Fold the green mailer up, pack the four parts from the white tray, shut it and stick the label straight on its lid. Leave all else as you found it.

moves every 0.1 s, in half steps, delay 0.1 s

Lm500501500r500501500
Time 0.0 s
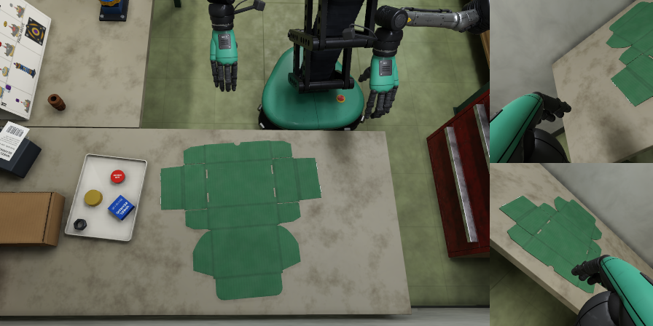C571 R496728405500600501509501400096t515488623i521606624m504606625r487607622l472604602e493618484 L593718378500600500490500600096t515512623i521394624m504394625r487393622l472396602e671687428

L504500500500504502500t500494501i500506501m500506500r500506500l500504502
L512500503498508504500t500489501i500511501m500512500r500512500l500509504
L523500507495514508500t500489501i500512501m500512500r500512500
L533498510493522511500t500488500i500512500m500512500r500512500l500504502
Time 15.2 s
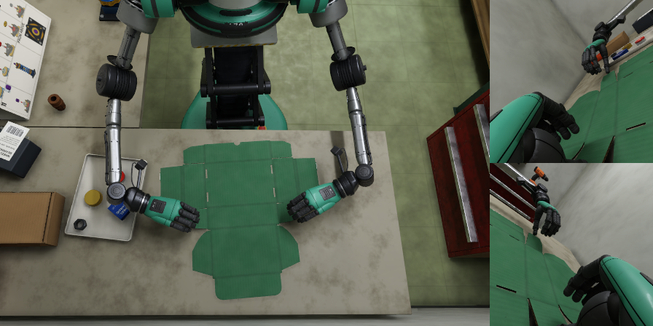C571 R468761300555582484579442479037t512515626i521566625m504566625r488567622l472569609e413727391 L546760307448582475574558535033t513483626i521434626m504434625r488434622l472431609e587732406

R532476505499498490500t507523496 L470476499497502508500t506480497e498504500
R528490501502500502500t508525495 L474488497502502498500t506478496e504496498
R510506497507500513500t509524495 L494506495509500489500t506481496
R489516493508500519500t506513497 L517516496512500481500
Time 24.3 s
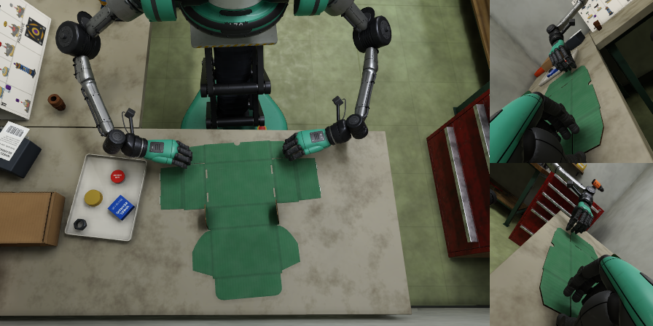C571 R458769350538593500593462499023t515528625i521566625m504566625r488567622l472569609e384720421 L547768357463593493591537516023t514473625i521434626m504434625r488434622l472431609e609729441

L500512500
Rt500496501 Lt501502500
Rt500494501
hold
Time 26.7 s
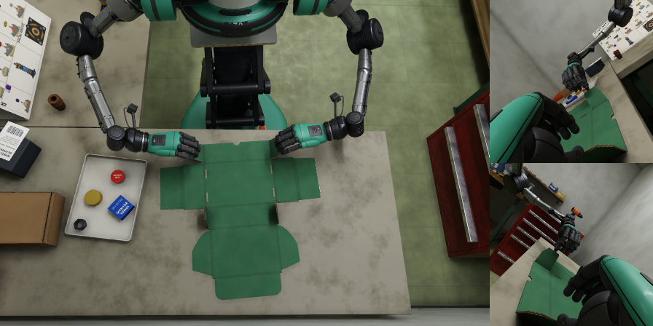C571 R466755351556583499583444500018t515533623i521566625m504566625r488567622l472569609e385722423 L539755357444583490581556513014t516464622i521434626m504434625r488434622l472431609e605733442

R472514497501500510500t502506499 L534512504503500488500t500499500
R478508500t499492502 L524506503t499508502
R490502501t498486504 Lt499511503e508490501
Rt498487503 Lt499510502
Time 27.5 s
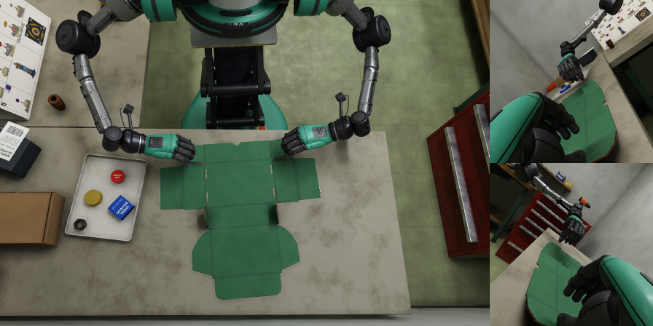C571 R462758351549587500587451499023t515528624i521566625m504566625r488567622l472569609e383720423 L544758357451587492586549515022t515472624i521434626m504434625r488434622l472431609e609729442

R575510498500500518500e520512462 L510528503
R593516498500500518500e533520453 L512540501500500498500
R594526502e541530460 L510540501
R582534507500500504500 L508532501
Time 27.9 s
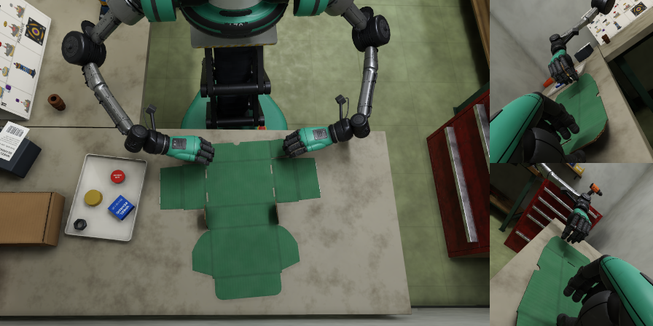C571 R478761350538592500592462500023t515528625i521566625m504566625r488567622l472569609e388722415 L547764358453588492587547515022t515472624i521434626m504434625r488434622l472431609e609730442

R551540508 L504520502
R524536503 L498508500
R508530501 L488502499
R502518500 L480498498
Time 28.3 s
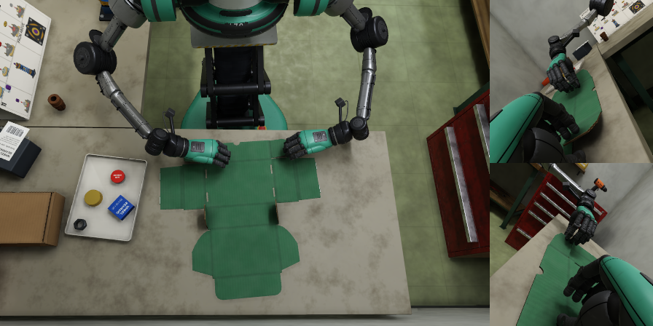C571 R488769351538593500593462500022t515529624i521566625m504566625r488567622l472569609e394728412 L547768358453588492587547515022t515472624i521434626m504434625r488434622l472431609e607731443

R500514502 L472490497
L468482495
Rt499496501 L466466494500500504500
Rt499495501 L462452496499500506500
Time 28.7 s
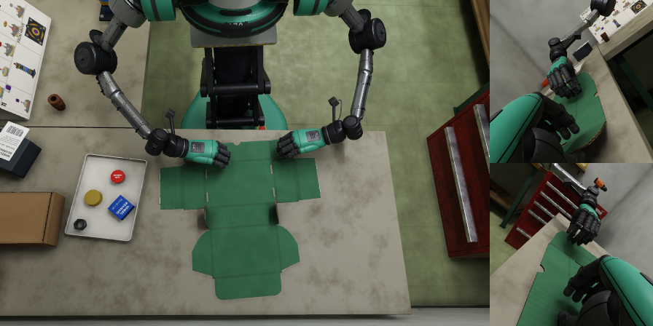C571 R487769351537593500593463500020t515531624i521566625m504566625r488567622l472569609e394728412 L541765357453588492587547515022t515472624i521434626m504434625r488434622l472431609e606732441

Rt499494501 L454450495499500508500
L444460494499500508500
Rt499493502 L436478493499500508500t500499500
L430494492497500506500
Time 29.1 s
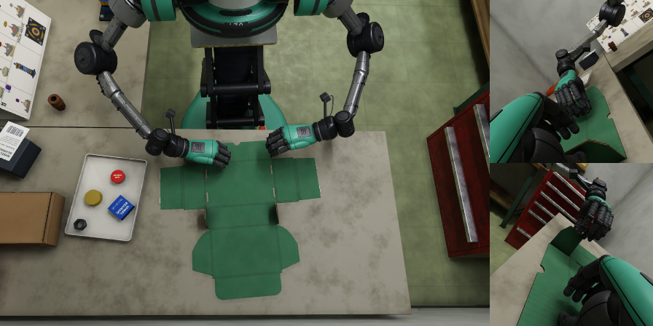C571 R487769351537593500593463500021t515530623i521566625m504566625r488567622l472569609e394728412 L530756356449586491584552514024t515473624i521434626m504434625r488434622l472431609e605733439

Rt499493502 L432514493497498506500
Rt499492502 L438530493499500506500t501498500
L452542495499500506500t501498500
Rt499491502 L464546496499500506500t501498500
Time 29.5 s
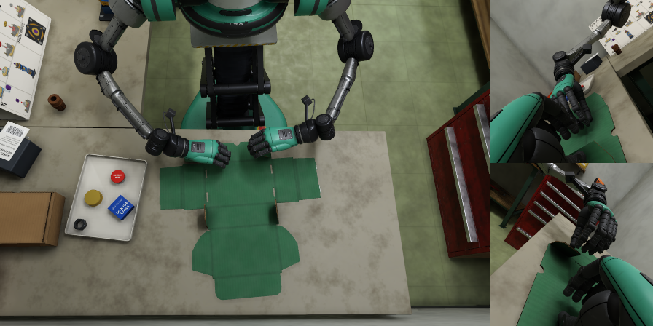C571 R488769351537593500593463500021t515530624i521566625m504566625r488567622l472569609e394728412 L516760355445583491582555514023t515473624i521434626m504434625r488434622l472431609e598738435

L480536498
Rt499491502 L490524497t500499500
Rt499490502 L498512498
hold
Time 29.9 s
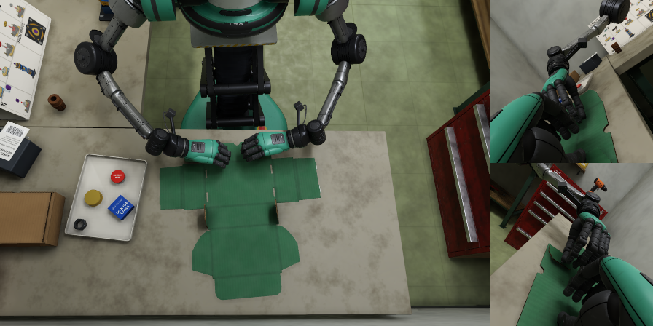C571 R488769351537593500593463500022t515530624i521566625m504566625r488567622l472569609e394728412 L512766355444582491581557514020t516470624i521434626m504434625r488434622l472431609e593742435

Rt499490501 Lt499502501
Rt499490501 Lt500503501
R498512502t499489501 Lt499504501
R494496501 Lt499505501
R482474498
R458454495 Lt499506501
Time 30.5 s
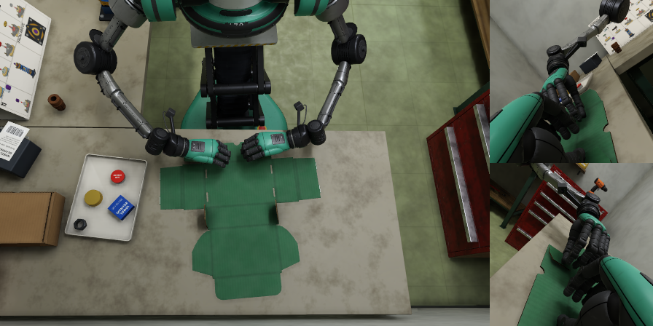C571 R487768351537593500593463500028t514523625i521566625m504566625r488567622l472569609e394728412 L513766355444582491581557514019t516469624i521434626m504434625r488434622l472431609e593742435

R436444493t501503500 Lt499507501
R420456493500500498500t501507499 Lt498507501
R412474496500500496500t501508499 Lt498507501
R413496501501500490500 Lt498508501
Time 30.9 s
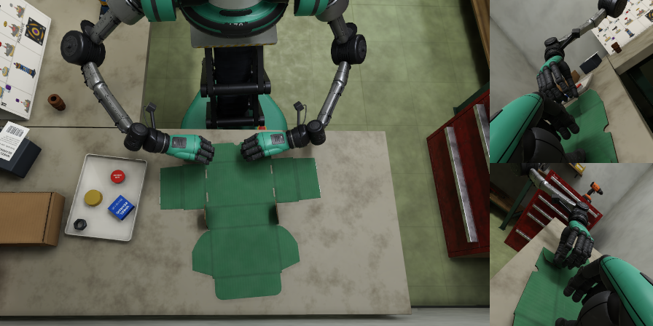C571 R471758350539592500592461500026t515525625i521566625m504566625r488567622l472569609e385720417 L512766355444582491581557514020t516470624i521434626m504434625r488434622l472431609e593742435

R425516504502500486500
R445532504502498486500e491498523 Lt498508501
R466540502501498492500 Lt498508501
R484544500500500496500 Lt498509501
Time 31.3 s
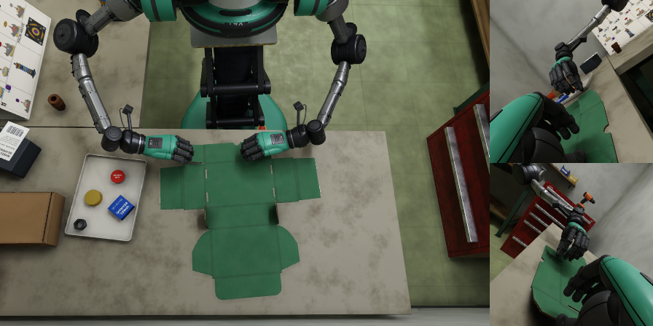C571 R459762351547588500588453500024t515527624i521566625m504566625r488567622l472569609e382718422 L512766355444582491581557514021t516470624i521434626m504434625r488434622l472431609e593742435

R496544500
R510530499 Lt497509501
R522514502 Lt497510501
R528494501
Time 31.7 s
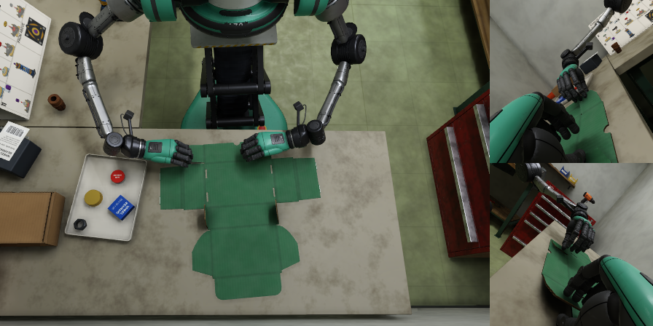C571 R459769351548588500588452500023t515528624i521566625m504566625r488567622l472569609e384722423 L512766355444582491581557514021t515471624i521434626m504434625r488434622l472431609e593742435

R532480503
R534460502500500496500 Lt497510502
R536448504501500494500
R546450503499500494500
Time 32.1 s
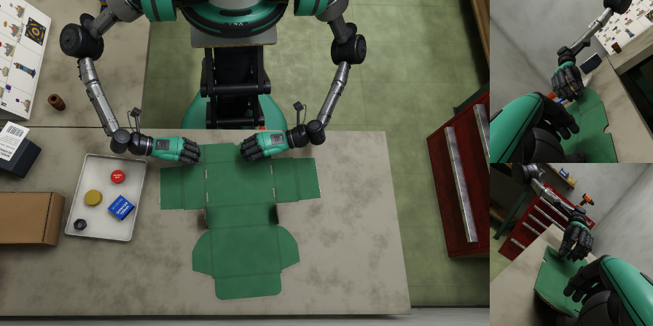C571 R466763352549587500587451500024t515527624i521566625m504566625r488567622l472569609e385722422 L512766355444582491581557514021t515471624i521434626m504434625r488434622l472431609e593742435

R556460504499500494500t500501500e507504487 Lt497511502
R564476505501500492500e516514484
R568494505501500492500e522522484
R568514505501500492500t500503499
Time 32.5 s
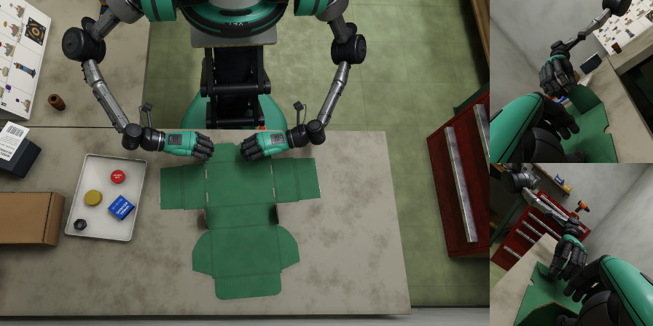C571 R478756353553585500585447500025t515526625i521566625m504566625r488567622l472569609e387723419 L512765355444582491581557514021t515471624i521434626m504434625r488434622l472431609e593742435

R562528505501500494500 Lt497512501
R550538505501500494500
R536542504t500502500
R522536502498502496500
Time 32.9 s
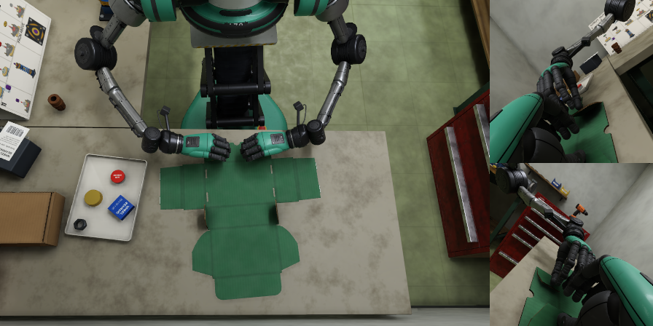C571 R490762354557582501582443500023t515529624i521566625m504566625r488567622l472569609e393730417 L512765355444582491581557514022t515471624i521434626m504434625r488434622l472431609e593742435

R512524501
R504512500
Rt500499500 Lt497513502
Rt500497501
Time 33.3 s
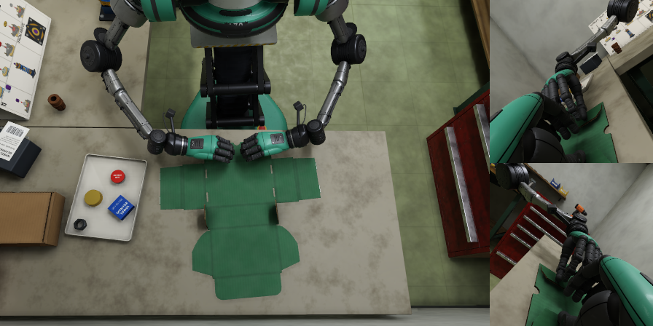C571 R492766354558582499582442500020t515531624i521566625m504566625r488567622l472569609e396733418 L512765355444582491581557514022t515472624i521434626m504434625r488434622l472431609e593742435

Rt500496501 Lt497513501
R502500498 L502504498
R503488494502500504500t500495501 L503492494500500496500
R503472488501500506500t500495501 L504476486501500494500
R499452474499500512500t500496501 L509454475501500490500t498507501
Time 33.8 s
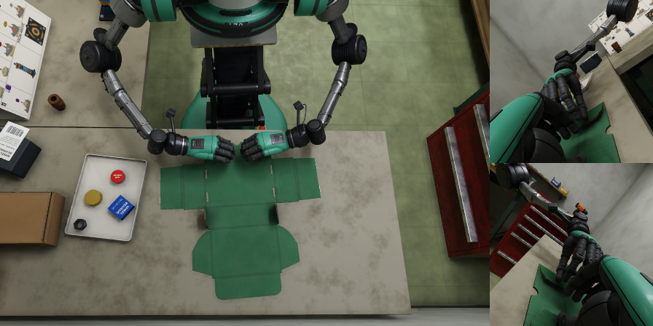C571 R493765353556583500583444499023t515528625i521566625m504566625r488567622l472569609e396733417 L512764354445583491582556514030t513480625i521434626m504434625r488434622l472431609e594741435

R490440461498500514500 L518440462502498486500t500501501
R476448441500502516500t499500500 L536446446504498484500t502493500
R462464423500504514500t500502499 L552462433504498484500t502489499
R453476412500504514500 L563476422504496486500t502490499
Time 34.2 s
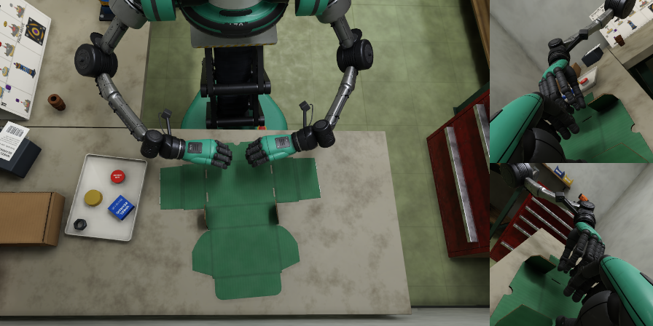C571 R489754343547588499588453499026t515526625i521566625m504566625r488567622l472569609e395728409 L518754345454588492587547516031t513480626i521434626m504434625r488434622l472431609e596737426

R447482412500504514500 L569482423502496486500t501494499
R440486427498502514500e506470460 L573486438500496486500
R431490446494502515500 L579490460498498484500
R418496477490500519500 L585496493494500479500e538468504
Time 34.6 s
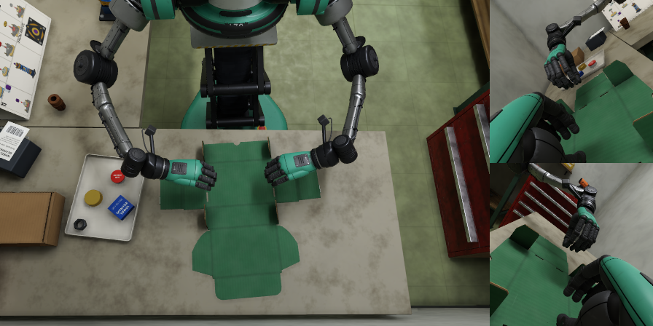C571 R476751326538592498592462497024t515527624i521566625m504566625r488567622l472569609e398723399 L533751330463592492591538519023t515472625i521434626m504434625r488434622l472431609e597731415

R407500502485498523500 L591500518490502477500
R402508515485498523500 L593508534488502477500
R404516518488498519500 L591518536490502479500
R414536511491498513500 L584538527494502483500
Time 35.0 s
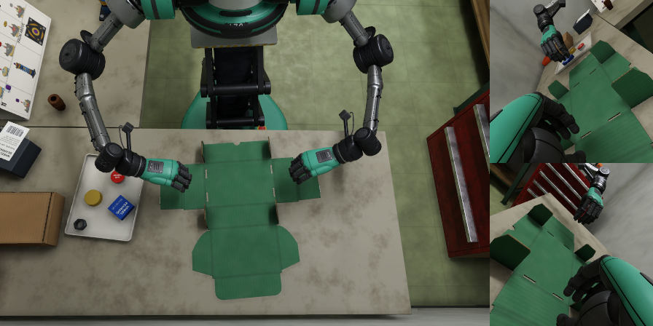C571 R456752326524597490597476501024t515527624i521566625m504566625r488567622l472569609e390717403 L553751334478596485596524516022t515472625i521434626m504434625r488434622l472431609e606725419

R427554504495498508500 L571554516497502492500
R448566498 L549564507
R470566497 L530566503500500498500
R490554499 L512554501
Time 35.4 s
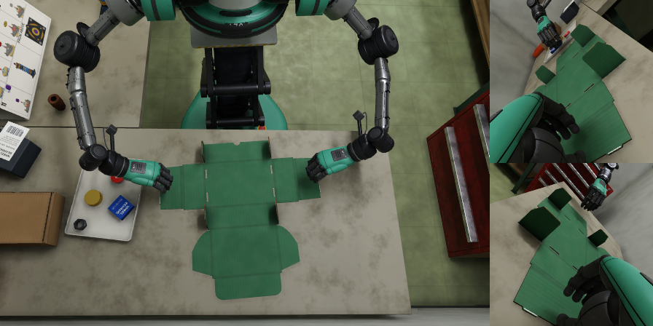C571 R442764327520597487598481502024t515527624i521566625m504566625r488567622l472569609e386716409 L566763337483597483597520514022t515472625i521434626m504434625r488434622l472431609e610724426

R498540502e506506501 L502540502
R502526502 L498524502
R502514500 L498516502
R502514500
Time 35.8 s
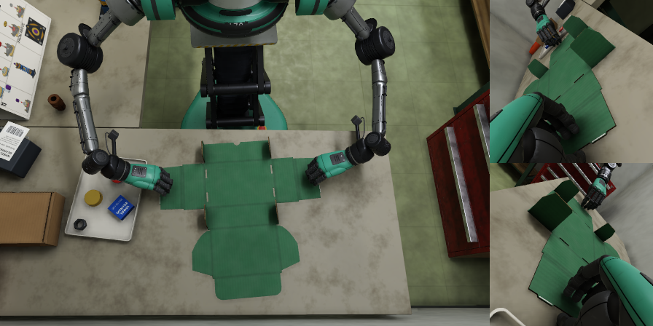C571 R442770327519597486598481502023t515528624i521566625m504566625r488567622l472569609e388717409 L567770337484597483597519514022t514472624i521434626m504434625r488434622l472431609e608726427

hold
Rt501499501 L498512498t502501501
Rt501498501 Lt503502501
L496512498
R510512499t501498501 L490510497
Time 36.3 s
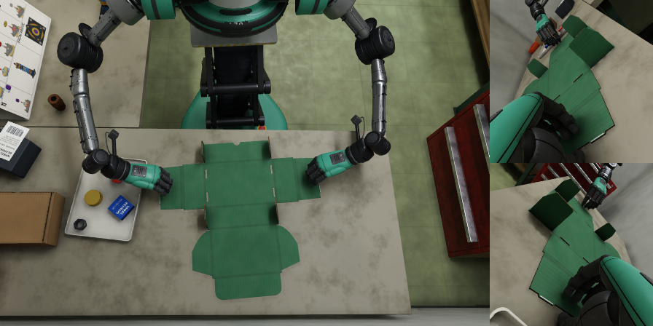C571 R441770327519597486598481502022t515529624i521566625m504566625r488567622l472569609e388717409 L567770337484597483597518514021t514471624i521434626m504434625r488434622l472431609e608726427

R518510500t501497502 L482510498
R524510499 L474508497t503502500
R526508499 L472506497t503500500
R522508500t501501500 L478506496t504498500
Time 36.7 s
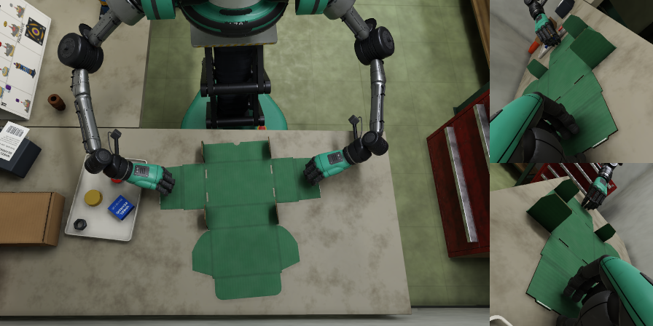C571 R444770327518597486598482502026t514526625i521566625m504566625r488567622l472569609e388718408 L565769337485597483597518514025t514475625i521434626m504434625r488434622l472431609e608726427

R514506500t502503499 L488502497
R508500501t502504499 L492498499t503496500
R506492501t502505499 L494490499t502496499
R506482501 L494482499t502495499
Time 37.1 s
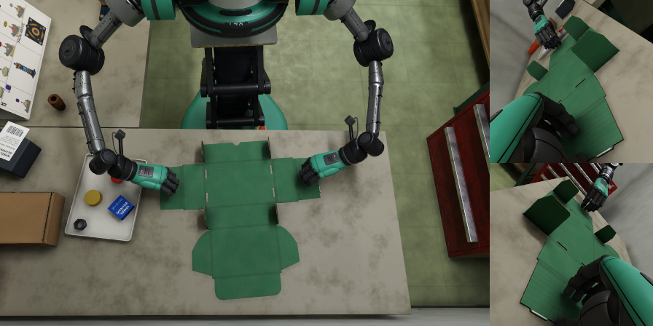C571 R446770327519597486598482503026t514525625i521566625m504566625r488567622l472569609e389718408 L562769336485597483597518514026t516475625i521434626m504434625r488434622l472431609e607727426

R508474501t501506499 L492472501
R512466501t501507499 L488466501t500493499
R518464502t501508498 L482464498500500502500t500491498
R522464502500498498500t501510498 L478464498500500504500t500490498
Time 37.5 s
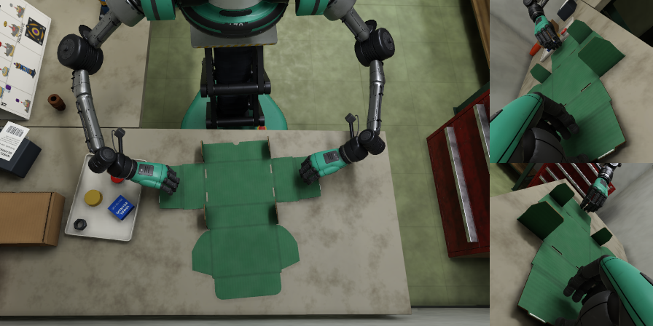C571 R447765327519597487598481502028t515523625i521566625m504566625r488567622l472569609e388717408 L561764336484597483597518514028t517478625i521434626m504434625r488434622l472431609e608725426

R522470502501498492500t501512498 L478468498499502508500t500487498
R510480503500498482500t502515497 L492478499496502518500t500485497
R494490501499496472500t502516497 L506490503495504528500t500484497
R480498500500494466500t502517496 L520500504494506534500t500483496
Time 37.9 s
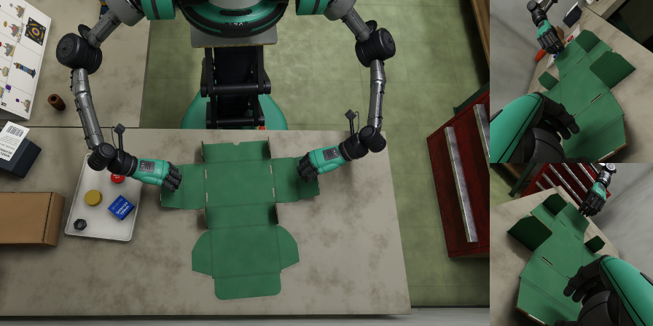C571 R450759327524596487597476503030t515521625i521566625m504566625r488567622l472569609e388716408 L559758336479596482596523513029t515479625i521434626m504434625r488434622l472431609e608725425

R474504499502494466500t502515496 L526504503494506534500t501485497
R472508497501496474500t502513497 L528508503497502526500t501488497
R474508497500498484500t501509498 L526508503498502516500
R484504498501500492500t500499501 L518504502t500501500
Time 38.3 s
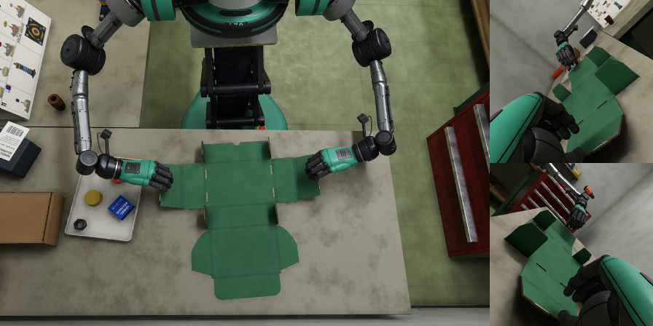C571 R445759327544589488590456507016t516535622i521566625m504566625r488567622l472569609e389720409 L563758336459589480589544509015t515465623i521434626m504434625r488434622l472431609e606728427

Rt499491502 L508500501t500508502
Rt499490502 Lt499510503
R500498502
hold
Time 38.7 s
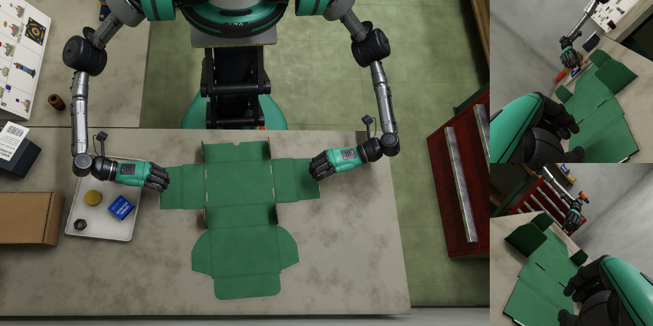C571 R444760327547587488588453506020t516531623i521566625m504566625r488567622l472569609e390721409 L565759337456587480588546508019t515469624i521434626m504434625r488434622l472431609e606728427

R498500500500500502500 Lt500501500e506494501
R498504500501500506500 L500504500503498494500
R496510500502502514500e490486499 L504508498505498487500
R494514501504504523500 L504514498506498479500
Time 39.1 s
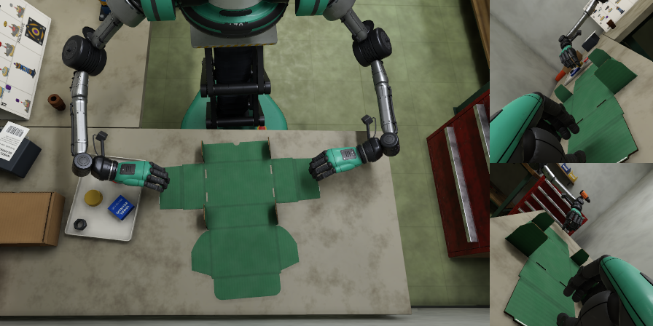C571 R443760327546588488589455506023t515528624i521566625m504566625r488567622l472569609e389720409 L565759337458588480589545509022t515472624i521434626m504434625r488434622l472431609e607727427

R492518501503504526500 L506518499509498475500
R494524501504504521500 L504524500508498481500
R498526502503502512500 L502526498504498486500
R502530502501500506500 L500528498
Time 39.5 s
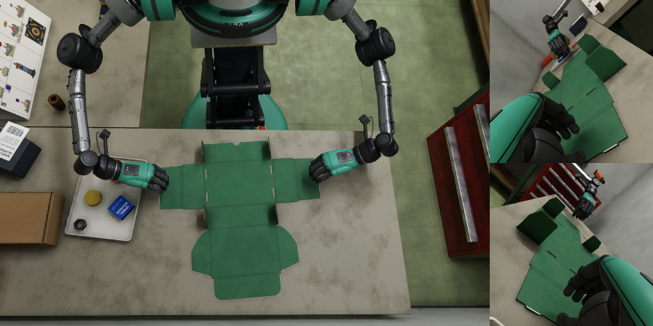C571 R441764327531595490595470503023t515528624i521566625m504566625r488567622l472569609e387717409 L567763337472595485595530513022t515472624i521434626m504434625r488434622l472431609e608725426

R502528500 L498528500500500498500
R502524500 L498524502
R500518500 L498518500
Rt500499501
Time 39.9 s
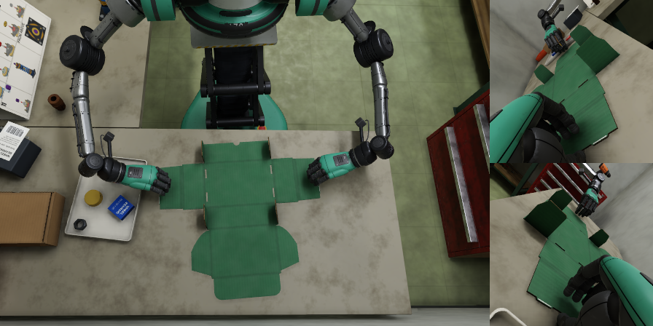C571 R441770327528596490596472502023t515529624i521566625m504566625r488567622l472569609e389719408 L567769336475596485595527513022t515472624i521434626m504434625r488434622l472431609e607727426

hold
L498508500
Rt500497501 Lt501502501
R504510500t500496501
R510508501 L490506499t501503501
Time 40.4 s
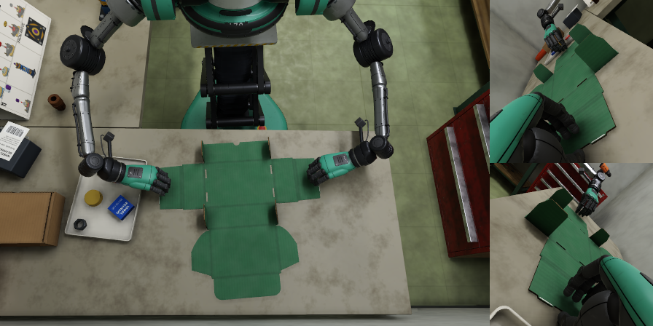C571 R441770327528596490596473502021t515530624i521566625m504566625r488567622l472569609e389719408 L567769337475596485595527513021t514471624i521434626m504434625r488434622l472431609e607727426

R518508502t500495501 L484506498
R524510501 L476506497t502502500
R526510501500500496500 L474506497502500504500
R520508502501500492500 L482504498499502510500
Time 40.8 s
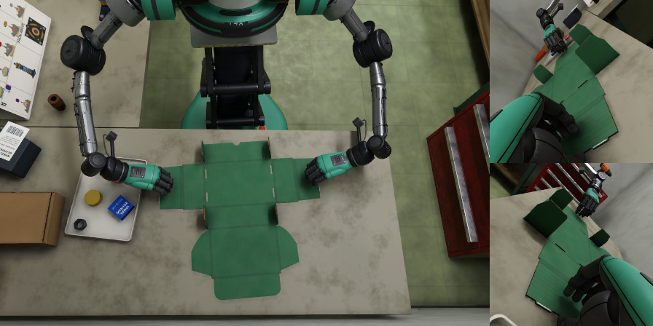C571 R443770328527596490596473502025t514527624i521566625m504566625r488567622l472569609e389719408 L565769336475596485595527513023t514473625i521434626m504434625r488434622l472431609e607727425

R510506503502498486500 L492502499498502514500
R502502502501496476500t502501501 L498498500498502522500
R498498500501496470500 L500494500497502528500t503498500
R500496500501498474500t503503500 L500494500495504526500t502496500
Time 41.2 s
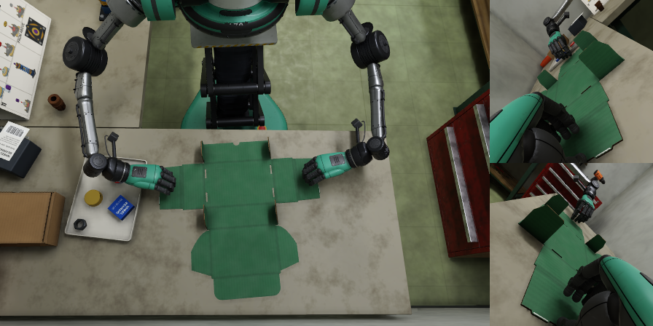C571 R445769328538592490592462504027t513524625i521566625m504566625r488567622l472569609e391722408 L563768336464592484592538512027t514477625i521434626m504434625r488434622l472431609e604730426

R502496502500498482500t503504499 L500494500496502520500t502494500
R504498502501498488500t502506499 L498494500t502493500
Rt502508499 Lt501491499
Rt502510498 Lt501489498
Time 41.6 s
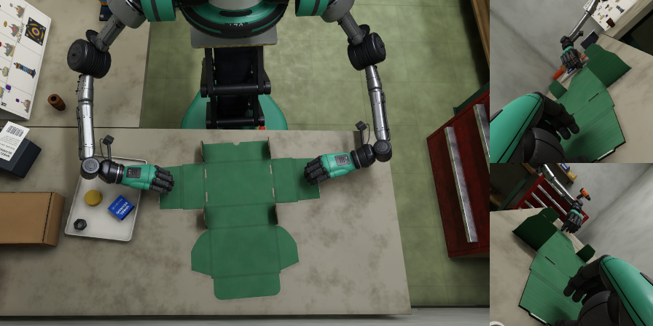C571 R445768328548587490588453504030t515522625i521566625m504566625r488567622l472569609e392724409 L563767336455587483588547510029t516478626i521434626m504434625r488434622l472431609e603731426

Rt502511498 Lt501488498
Rt502512498 L496498502500502504500t501487497
R504496502499498494500t502513497 L496496502499502506500t501486497
R504492502499498490500t502514497 L496494500499502510500t501485497
